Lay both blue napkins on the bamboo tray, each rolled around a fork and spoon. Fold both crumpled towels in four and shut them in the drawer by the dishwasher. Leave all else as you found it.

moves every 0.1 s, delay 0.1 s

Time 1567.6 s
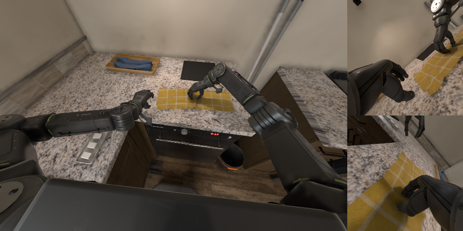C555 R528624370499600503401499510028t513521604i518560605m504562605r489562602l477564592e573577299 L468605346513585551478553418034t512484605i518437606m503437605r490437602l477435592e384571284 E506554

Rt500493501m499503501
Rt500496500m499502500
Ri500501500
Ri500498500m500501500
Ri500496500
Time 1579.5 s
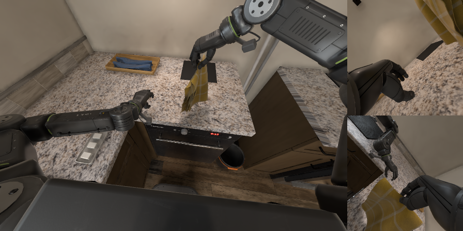C555 R519559346495599516402492516000t514538603i519549606m502548605r489542603l477544592e598536289 L468605346513585551478552418034t512484605i518437606m503437605r490437602l477435592e384571283 E506554

hold
hold
hold
hold
hold
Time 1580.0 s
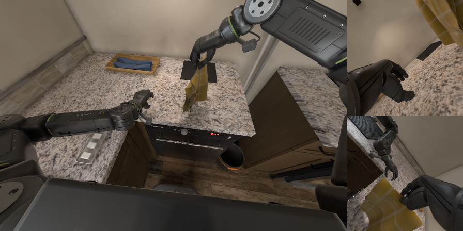C555 R519559346495599516402492516000t514538603i519549606m502548605r489542603l477544592e598536289 L468605346513585551478552418034t512484605i518437606m503437605r490437602l477435592e384571283 E506554

hold
hold
hold
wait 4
B499499504
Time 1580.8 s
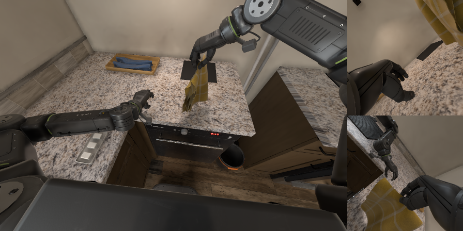C555 R519559346495599516402492516000t514538603i519549606m502548605r489542603l477544592e598536289 L468605346513585551478552418034t512484605i518437606m503437605r490437602l477435592e384571283 E506554

B498496510
B497493517
B497491524
B495488531
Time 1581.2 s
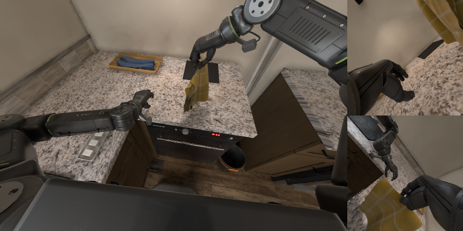C555 R519559346495599516402492516000t514538603i519549606m502548605r489542603l477544592e598536288 L468605346514585551478552418034t512484605i518437606m503437605r490437602l477435592e385571284 E506554

B494485539
B493483545
B493481552
B491478557
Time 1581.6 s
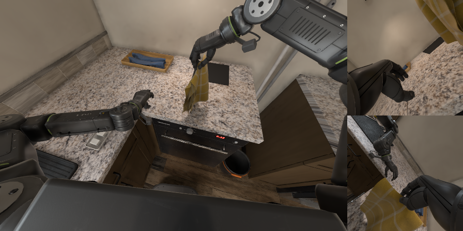C555 R519559346495599516402492516000t514538603i519549606m502548605r489542603l477544592e598536287 L468605346513585551478552418034t512484605i518437606m503437605r490437602l477435592e385571286 E506554

B491476563
B490474568
B490472573
B489471577
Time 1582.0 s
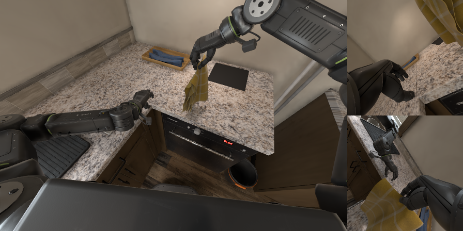C555 R519559346495599516402492516000t514538603i519549606m502548605r489542603l477544592e598536287 L468605346514585551478552418034t512484605i518437606m503437605r490437602l477435592e385571287 E506554

B489470580
B488468583
B488467586
B488466588
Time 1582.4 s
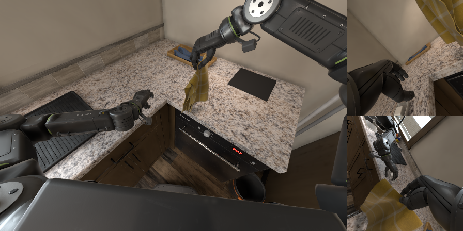C555 R519559346495599516402492516000t515538603i519549606m502548605r489542603l477544592e598536286 L468605346514585551478552418034t512484605i518437606m503437605r490437602l477435592e385571288 E506554

B488466589
B488465590
B488465590
B488466589
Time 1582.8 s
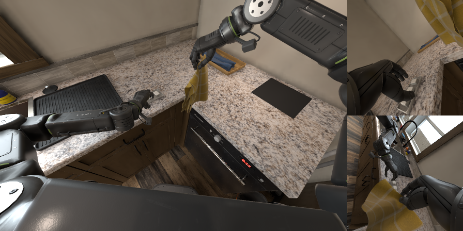C555 R519559346495599516402492516000t515538603i519549606m502548605r489542603l477544592e598536286 L468605346514585551478553418034t512484605i518437606m503437605r490437602l477435592e385571288 E506554

B488467587
B488467586
B488468584
B489469580
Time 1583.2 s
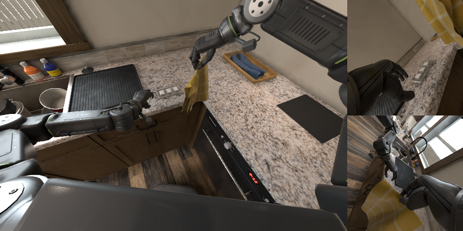C555 R519559346495599516402492516000t515538603i519549606m502548605r489542603l477544592e598536287 L468605346514585551478552418034t512484605i518437606m503437605r490437602l477435592e385571288 E506554

B489471576
B490472573
B490474568
B491476563
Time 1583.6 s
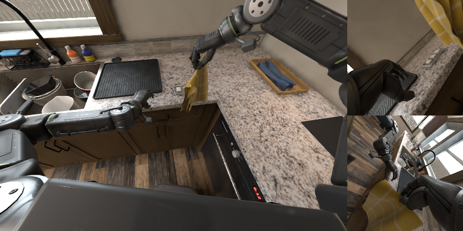C555 R519559346495599516402492516000t515538603i519549606m502548605r489542603l477544592e598536287 L468605346514585551478553418034t512484605i518437606m503437605r490437602l477435592e385571287 E506554

B492479557
B493481551
B493483545
B494485538
